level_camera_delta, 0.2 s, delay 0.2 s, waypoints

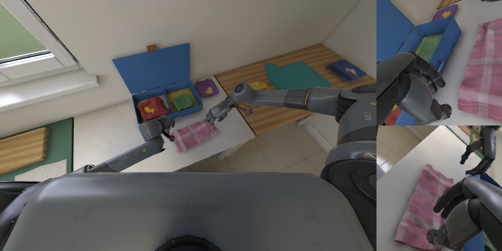R 160 636 352, 0 100 0, -95 0 -31, 31, tips 17 23 123, 26 71 124, 6 70 124, -15 70 121. L -104 642 306, 0 100 0, -30 0 -95, 31, tips 17 -23 123, 26 -70 125, 6 -70 125, -15 -70 121. Base. Head 0 63. Camera 745, 0 89 45, 100 0 0

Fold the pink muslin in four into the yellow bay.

R498500496500500500504t500496500i500503500m500504500r500504500 L504499503500503500504t500503500i500496500m500496500r500496500 B500500500 E497499
